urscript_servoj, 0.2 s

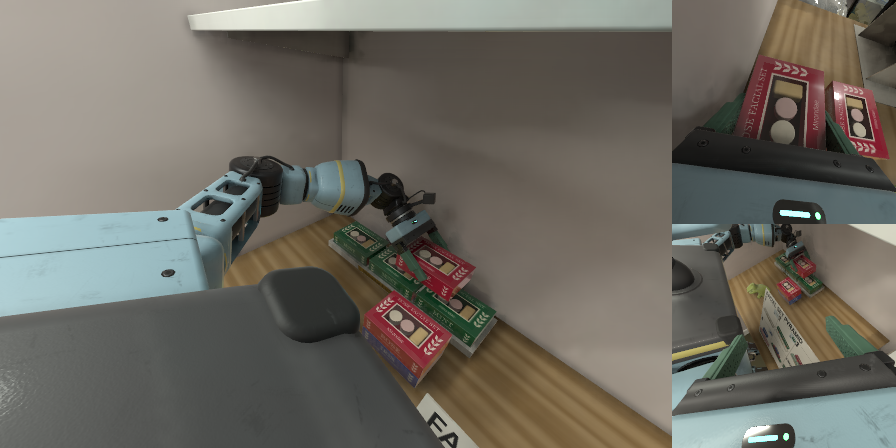R joints 91 71 -1 131 -41 87 4, 247 -234 490, 22 78 -58, 96 -26 1, 110. L joints 96 62 -90 75 -35 64 -89, 548 327 122, 13 -81 -57, -99 -16 1, 96. Torso joints 450. Base. Head 59 37. Camera 133 75 559, 41 69 -60, 86 -51 0
servoj([1.5805, 1.2466, -0.0188, 2.2828, -0.7089, 1.5124, 0.0733]) # right
rq_move(0) # right
servoj([1.6837, 1.0875, -1.5699, 1.3046, -0.6133, 1.1181, -1.5567]) # left
rq_move(33) # left
set_torso([0.450])
set_base([0.000, 0.000, 0.0000])
set_head([1.0367, 0.6404])

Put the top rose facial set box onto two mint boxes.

servoj([1.5775, 1.2466, -0.0173, 2.2827, -0.7090, 1.5122, 0.0722]) # right
servoj([1.6834, 1.0876, -1.5692, 1.3024, -0.6143, 1.1175, -1.5573]) # left
rq_move(61) # left
